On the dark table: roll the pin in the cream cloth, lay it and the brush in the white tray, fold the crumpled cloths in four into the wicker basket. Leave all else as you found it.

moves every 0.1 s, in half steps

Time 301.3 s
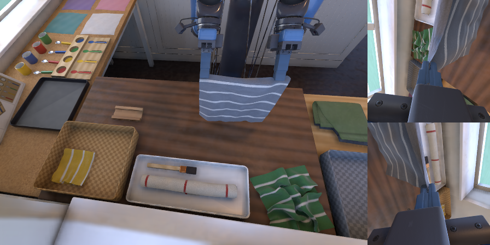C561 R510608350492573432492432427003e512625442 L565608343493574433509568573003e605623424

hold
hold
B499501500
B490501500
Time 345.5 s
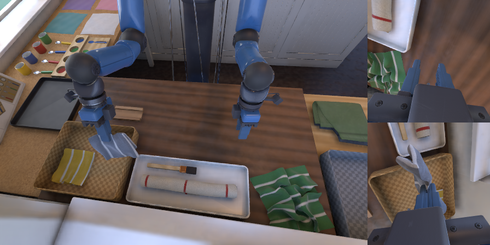C561 R428630307496590457488457411003e444612404 L542649319498597475502525597032e554620408

R456498465
R458500463498500500500
R461504458496500500500
R465506454496500500500
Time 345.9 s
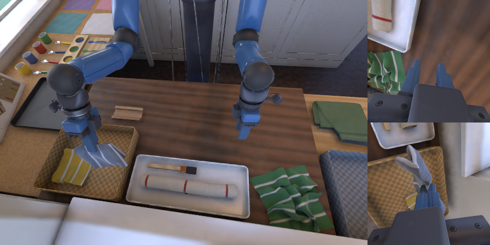C561 R419631298496590456488456411003e439607398 L542649319498597475502525597032e554620408

R467506452496500500500
R469506452496500502500
R471508454496500502500
R477512453496500500500
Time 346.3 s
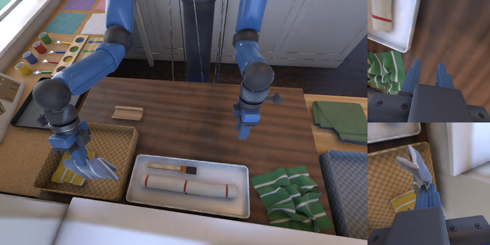C561 R412633287495589454489454412003e435600391 L542649319498597475502525597032e554620408

R485520453494500500500
R493526454494500500500
R498524462
R498516474496500502500
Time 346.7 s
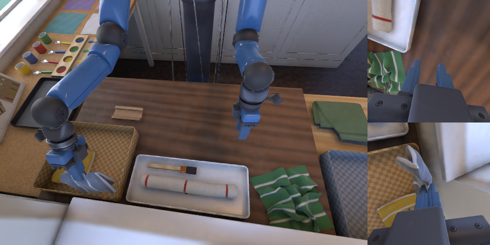C561 R410638278495587451489451413003e434593384 L542649319498597475502525597032e554620408

R501508488
hold
hold
hold
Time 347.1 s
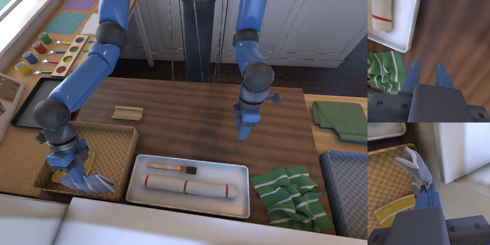C561 R411639277494587450489450414003e434592384 L542649319498597475502525597032e554620408

R500500500
hold
hold
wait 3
R500506500
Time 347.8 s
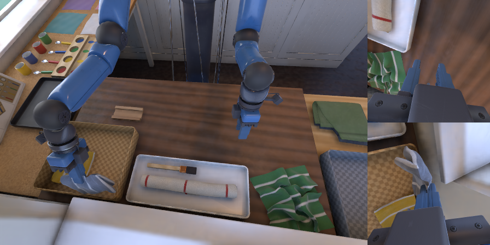C561 R411639277494587450489450414003e434592383 L542649319498597475502525597032e554620408

R498512500498500500500
R498518498
R498522498496498500500
R498524498
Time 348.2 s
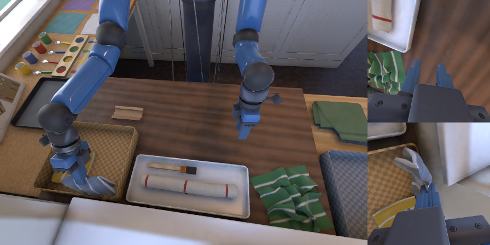C561 R410643277495586449489449415003e434593384 L542649319498597475502525597032e554620408

R498526500496500500500
R500522504496500500500
R501522510496500500500
R501520514494500500500
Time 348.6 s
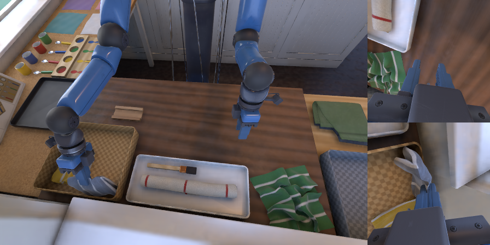C561 R410649277495585447489447416003e434595386 L542649319498597475502525597032e554620408

R503520518
R503518518496500500500
R501518518496500500500
R501518520496500500500
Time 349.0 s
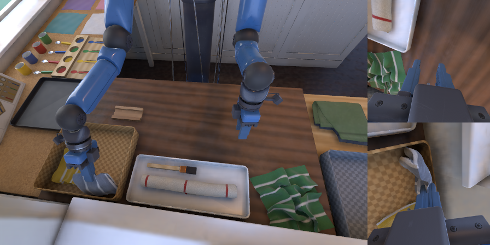C561 R410653281494583444489444418003e435600391 L542649319498597475502525597032e554620408

R501516522496500500500
R501516522496500500500
R501518520496500500500
R503516520496500500500
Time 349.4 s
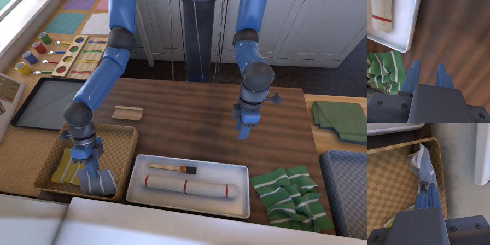C561 R411657286494581442489442420003e436606397 L542649319498597475502525597032e554620408

R503516520496500500500
R503518520496500500500
R501516520496500500500
R501516522496500500500
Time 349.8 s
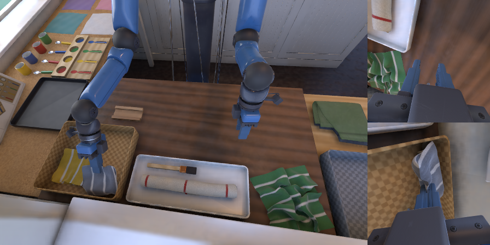C561 R411661290494579440489439421003e437610402 L542649319498597475502525597032e554620408

R503516522496500500500
R503516520
R501516520496500500500
R501518520
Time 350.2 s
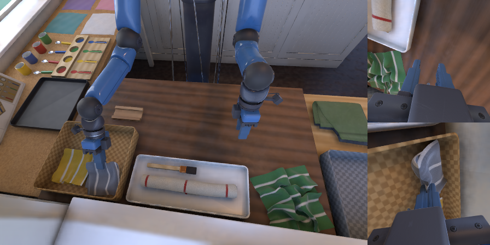C561 R412664295494578437489437423003e438613408 L542649319498597475502525597032e554620408

R503518520498500502500
R503516520498500502500
R503518520498500500500
R501518520
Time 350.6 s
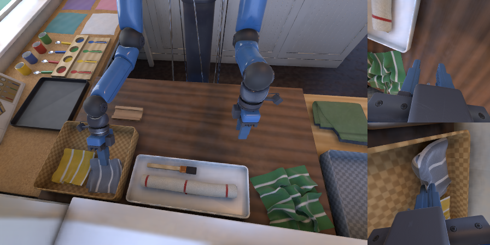C561 R412668299493577437490436424003e440616413 L542649319498597475502525597032e554620408

R501516520
R501514516
R501512512
hold
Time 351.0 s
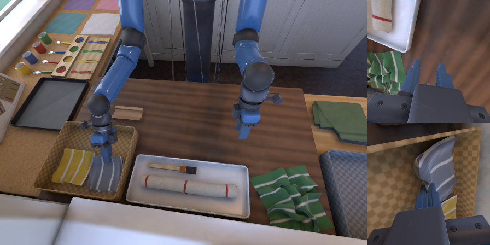C561 R413672303494577436490436424003e440617416 L542649319498597475502525597032e554620408

R500500502
hold
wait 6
R500500502498500500500
R500502504496500500500
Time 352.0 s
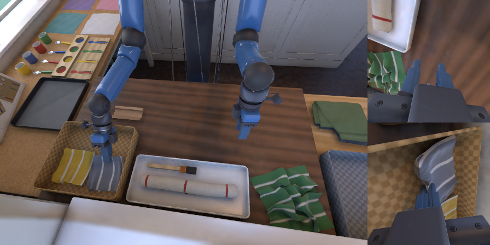C561 R413672303494577436490436424003e440618416 L542649319498597475502525597032e554620408

R501506510494500500500
R503506514492498503500
R503506514492498503500
R501504514494500500500
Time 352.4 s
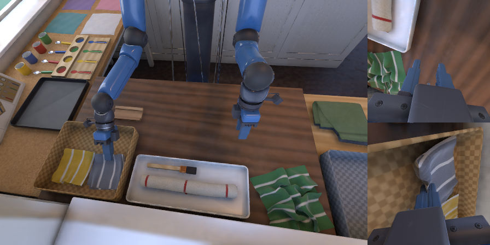C561 R413673305493573432491432427003e441619420 L542649319498597475502525597032e554620408

R501504510496500500500
R501504508
R502502504498500500500
hold
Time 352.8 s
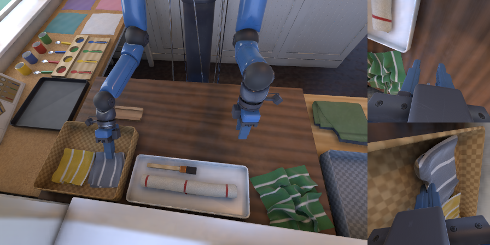C561 R413674307493572431491430429003e442620423 L542649319498597475502525597032e554620408

hold
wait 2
R498498502500500500510
R498496504502502500521
R501494510504502500500
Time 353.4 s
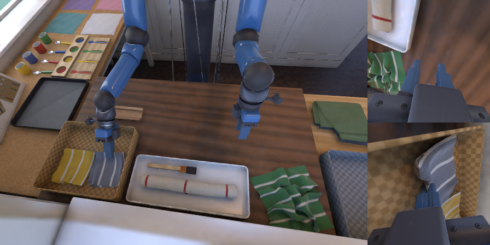C561 R413674308493572431490431428007e442620423 L542649319498597475502525597032e554620408

R503490516504500500522
R503488518506500500500
R501490520510500499500
R501490520510500499500
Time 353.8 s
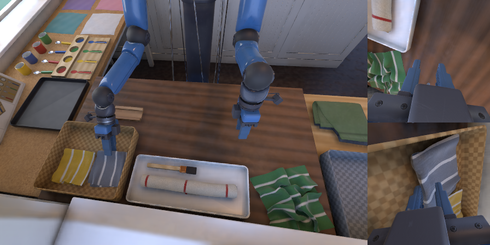C561 R414671312493576436490435424025e443621425 L542649319498597475502525597032e554620408

R501490518510500499500
R503490516510500499500
R503488514510500499503
R501484510508500499500
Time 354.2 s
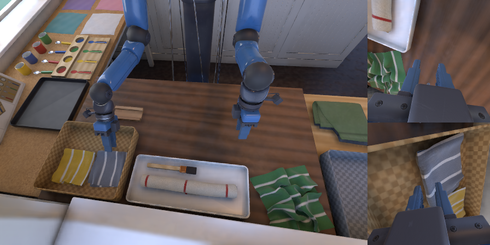C561 R414669315493581441490441420025e443621426 L542649319498597475502525597032e554620408

R500480506508500499500
R500480504508500497500
R500480504508500497500
R500480504508500499500
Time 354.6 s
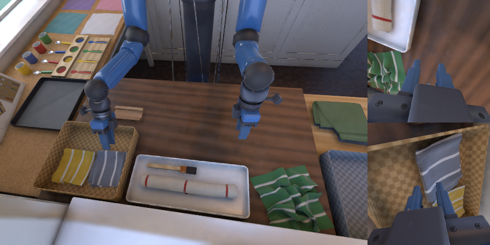C561 R414664316494584446489446417028e442621424 L542649319498597475502525597032e554620408

R500482504508500499500
R500486504508500499500
R500488504506500500500
hold
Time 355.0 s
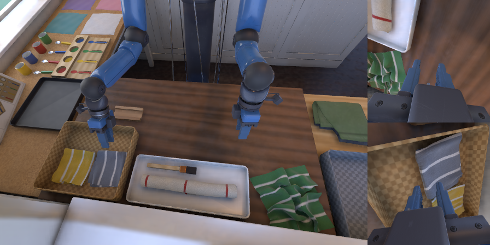C561 R414662317494587450489450414028e442620422 L542649319498597475502525597032e554620408

R500498500
hold
hold
R502490504502498500500 L511498509502496500500
R504480506506496502500 L523498523506490502500
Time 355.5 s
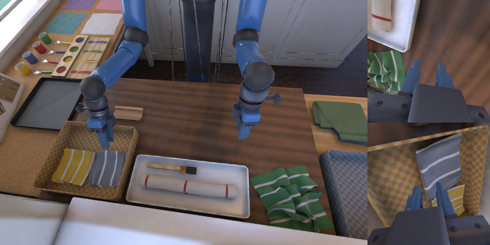C561 R414661317495587451489451414028e442620421 L543649320498597475500525597032e554620408

R507470510510494501500 L538498534510484503500
R511462511512492501500 L547496541514480503497
R517462513512492503500 L545496539514480503500
R523468517514490503500 L534496532510484503500
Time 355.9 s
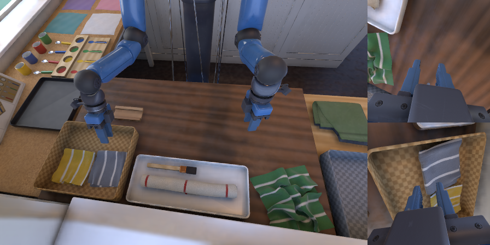C561 R417654319495591458495458409028e442619419 L552648327498599484487516598032e557621411

R540478524516488503500 L519498519506492502500
R554484527516486501500
R560488528516486501500
R558488530518486503500
